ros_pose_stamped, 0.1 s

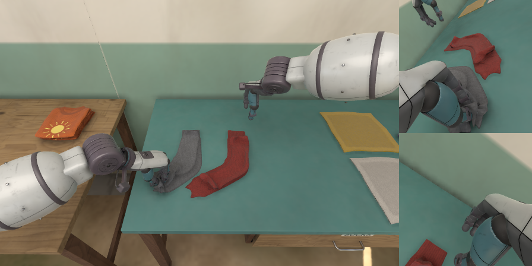R 820 -206 948, 0 0 -100, 100 -1 0, 49, tips 21 23 153, 30 93 155, 5 93 154. L 562 145 837, 0 -1 -100, -63 78 -1, 0, tips 21 -47 154, 30 -67 155, 6 -65 155. Base. Head 0 46. Camera 190 0 1459, 70 0 -72, 0 -100 0
right_pose: {position: {x: 0.8205, y: -0.2061, z: 0.9477}, orientation: {x: -0.711, y: -0.703, z: -0.002, w: 0.000}}
right_gripper: {position: 0.0494}
right_thumb: {thumb_x: 0.0214, thumb_y: 0.0232, thumb_z: 0.1530}
right_index: {index_x: 0.0298, index_y: 0.0929, index_z: 0.1548}
right_middle: {middle_x: 0.0055, middle_y: 0.0931, middle_z: 0.1544}
left_pose: {position: {x: 0.5620, y: 0.1451, z: 0.8371}, orientation: {x: 0.335, y: -0.942, z: 0.005, w: 0.000}}
left_gripper: {position: 0.0000}
left_thumb: {thumb_x: 0.0210, thumb_y: -0.0466, thumb_z: 0.1539}
left_index: {index_x: 0.0296, index_y: -0.0669, index_z: 0.1549}
left_middle: {middle_x: 0.0059, middle_y: -0.0651, middle_z: 0.1546}
base: {forward: 0.0000, left: 0.0000, turn_left: 0.000}
head: {pan: 0.001, tilt: 0.798}

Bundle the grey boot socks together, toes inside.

right_pose: {position: {x: 0.8203, y: -0.2063, z: 0.9475}, orientation: {x: -0.710, y: -0.704, z: -0.003, w: -0.001}}
right_gripper: {position: 0.0496}
right_thumb: {thumb_x: 0.0215, thumb_y: 0.0231, thumb_z: 0.1530}
right_index: {index_x: 0.0297, index_y: 0.0927, index_z: 0.1548}
right_middle: {middle_x: 0.0055, middle_y: 0.0928, middle_z: 0.1543}
left_pose: {position: {x: 0.5666, y: 0.1397, z: 0.8552}, orientation: {x: 0.345, y: -0.939, z: 0.002, w: 0.001}}
left_thumb: {thumb_x: 0.0232, thumb_y: -0.0685, thumb_z: 0.1459}
left_index: {index_x: 0.0290, index_y: -0.0530, index_z: 0.1492}
left_middle: {middle_x: 0.0060, middle_y: -0.0583, middle_z: 0.1511}
